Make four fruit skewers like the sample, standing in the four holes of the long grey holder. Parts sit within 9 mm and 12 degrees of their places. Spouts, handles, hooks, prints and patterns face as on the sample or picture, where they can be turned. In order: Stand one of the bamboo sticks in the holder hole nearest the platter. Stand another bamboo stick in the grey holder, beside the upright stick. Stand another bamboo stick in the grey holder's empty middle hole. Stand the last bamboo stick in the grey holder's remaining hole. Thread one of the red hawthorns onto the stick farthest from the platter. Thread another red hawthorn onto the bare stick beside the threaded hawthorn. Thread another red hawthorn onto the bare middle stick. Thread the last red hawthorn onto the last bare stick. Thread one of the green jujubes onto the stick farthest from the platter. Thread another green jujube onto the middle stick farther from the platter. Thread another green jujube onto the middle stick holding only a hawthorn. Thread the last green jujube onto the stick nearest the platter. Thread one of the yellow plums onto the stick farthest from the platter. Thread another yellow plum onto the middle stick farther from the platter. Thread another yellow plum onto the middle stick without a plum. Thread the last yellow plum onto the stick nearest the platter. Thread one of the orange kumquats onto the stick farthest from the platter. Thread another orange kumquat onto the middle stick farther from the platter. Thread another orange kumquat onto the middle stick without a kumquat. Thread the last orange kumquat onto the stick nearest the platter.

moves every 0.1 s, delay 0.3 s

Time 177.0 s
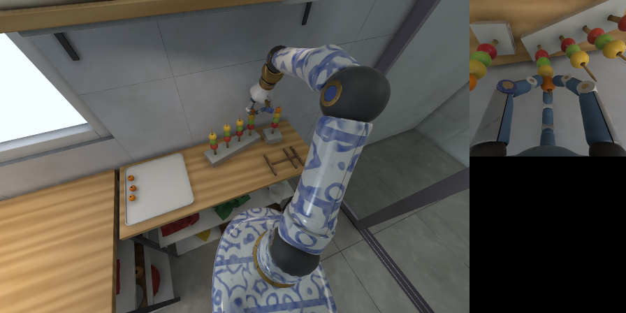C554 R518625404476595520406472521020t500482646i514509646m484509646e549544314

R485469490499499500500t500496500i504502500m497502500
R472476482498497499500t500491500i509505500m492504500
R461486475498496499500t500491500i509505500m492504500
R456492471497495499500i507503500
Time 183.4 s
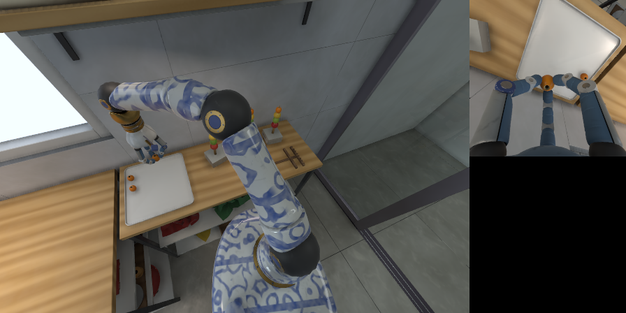C554 R426630347504600496405502470021t500481646i516509646m485509646e496556316

R542483533500502499500
R544485533500503500500t500506498i494496497m507495497
R544487531500503500500t500505498i495496497m505496497
R545488531501503500500i495496498
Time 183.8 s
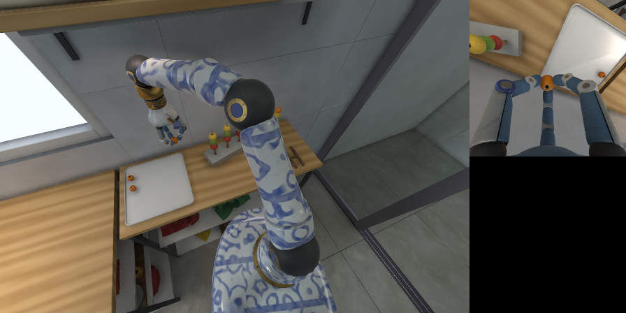C554 R443621361505600494404503473021t500481646i516509646m485509646e507552319

R545490530501503500500
R547492529502504500500
R548493527502504501500
R549493525502504501500
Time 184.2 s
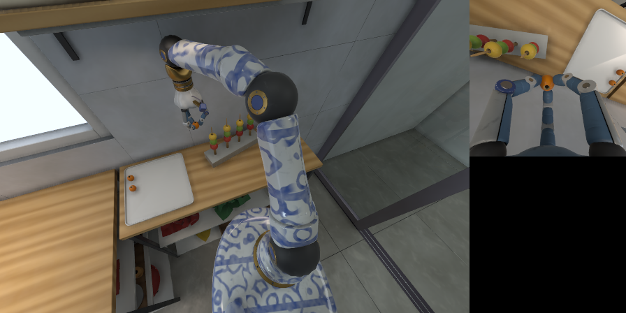C554 R463616376504600495403502477021t500481646i516509646m485509646e517550321

R550494524503504501500
R548493520503504501500
R545492516502504501500
R536494512501503500500e517500501
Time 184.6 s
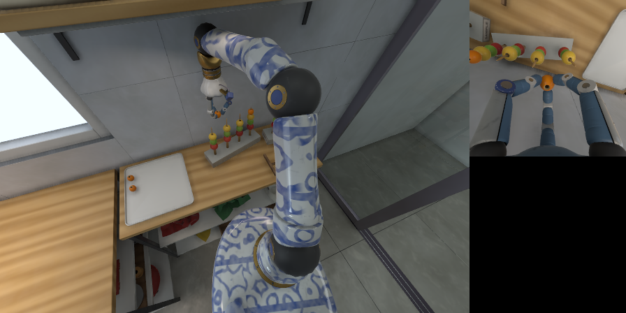C554 R484613388501600497401501483021t500480646i516509646m485509646e526548321

R524496508500502500500
R512498504
R504499501
hold
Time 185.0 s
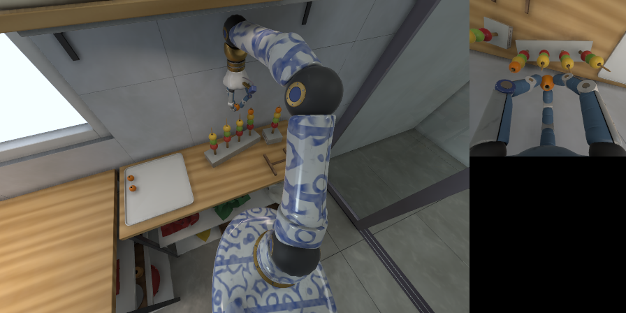C554 R501610395500600500401500488021t500480646i516509646m485509646e535547320

hold
R500505498500500499500
R501510497
R502512497
R502513498i495496497m504495498
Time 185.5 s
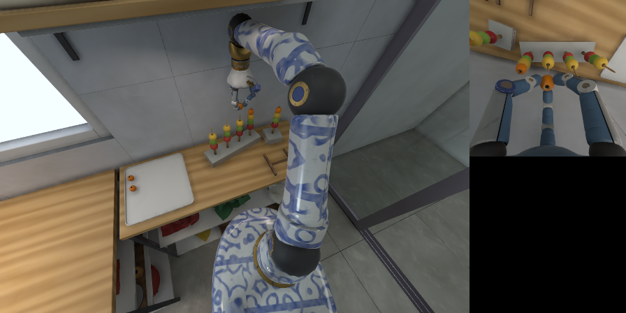C554 R503610395500600500401500489021t500480646i516509646m485509646e537547321

R500514499
R500515500
R500518500
R500521500t500507497m507496497
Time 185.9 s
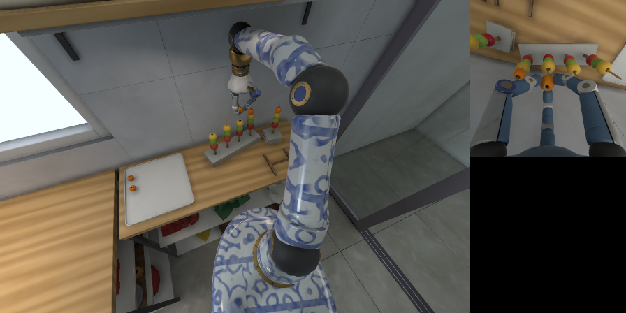C554 R504615394501600500401501489021t500480646i516509646m485509646e537547320

R500519500i495496498
R501513500t500508496i494495497m508495496
R501508501t500508497i493495497
Rt500507497
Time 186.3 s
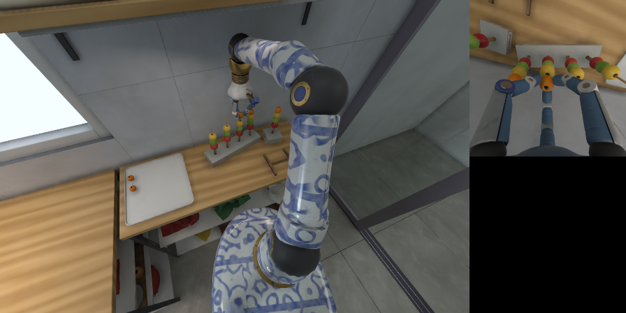C554 R503622394501600500401500489021t500480646i516508645m484508646e538548321

R500502500
hold
R500501500t500506498i495496498m506496498
R500499500t500502499i498499499m502499499
